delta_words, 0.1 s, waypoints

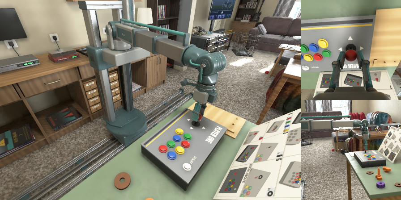R 206 403 472, 0 100 0, 70 0 71, 35. Base. Camera 513, 0 57 82, 100 -1 0

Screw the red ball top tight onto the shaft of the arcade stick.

R right 0 tipaway 0 open 8 B500501500
